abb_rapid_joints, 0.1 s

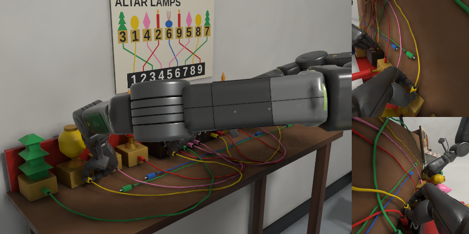R joints 85 5 -104 63 85 -21 -48, 619 119 33, 62 7 -78, -11 99 0, 1, tips 15 35 124, 16 57 125, 7 45 62, -10 43 56, -22 42 51. L joints 89 51 -104 63 113 -44 -111, 639 403 33, 60 31 -73, 5 90 42, 1, tips 16 -36 124, 16 -58 125, 6 -45 63, -10 -43 55, -22 -42 51. Torso joints 262. Base. Camera -154 809 469, 70 -64 -30, -68 -74 -1
T_ROB_R: MoveAbsJ [85.1,5.5,-104.1,62.8,85.1,-21.3,-48.3], vmax, fine, tool0;
T_ROB_R: g_MoveTo 1.0;
T_ROB_R: Set_thumb [14.9,35.0,124.0];
T_ROB_R: Set_index [16.1,57.0,125.4];
T_ROB_R: Set_middle [6.8,45.1,62.2];
T_ROB_R: Set_ring [-10.4,43.0,55.7];
T_ROB_R: Set_little [-22.1,42.2,50.7];
T_ROB_L: MoveAbsJ [88.9,51.2,-103.6,62.7,112.5,-43.7,-110.7], vmax, fine, tool0;
T_ROB_L: g_MoveTo 0.7;
T_ROB_L: Set_thumb [16.2,-35.9,124.1];
T_ROB_L: Set_index [16.2,-58.1,125.3];
T_ROB_L: Set_middle [6.3,-45.0,62.9];
T_ROB_L: Set_ring [-10.4,-43.4,55.4];
T_ROB_L: Set_little [-21.9,-41.6,51.1];
Set_torso [262.4];
Set_base [0.0,0.0,0.0];

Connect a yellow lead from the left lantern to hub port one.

T_ROB_R: MoveAbsJ [84.9,5.2,-103.7,62.1,86.1,-21.6,-49.6], vmax, fine, tool0;
T_ROB_R: g_MoveTo 0.0;
T_ROB_R: Set_thumb [16.6,45.3,120.9];
T_ROB_R: Set_index [17.8,46.5,121.6];
T_ROB_R: Set_middle [6.8,45.1,62.6];
T_ROB_R: Set_ring [-10.6,42.6,55.8];
T_ROB_R: Set_little [-21.4,41.3,51.4];
T_ROB_L: MoveAbsJ [88.7,50.8,-103.3,61.8,112.7,-44.0,-111.1], vmax, fine, tool0;
T_ROB_L: g_MoveTo 0.0;
T_ROB_L: Set_thumb [16.5,-44.8,121.2];
T_ROB_L: Set_index [17.6,-48.7,122.2];
T_ROB_L: Set_middle [6.2,-44.8,63.1];
T_ROB_L: Set_ring [-10.2,-43.3,55.4];
T_ROB_L: Set_little [-21.2,-40.8,51.4];
Set_base [0.1,0.0,0.0];
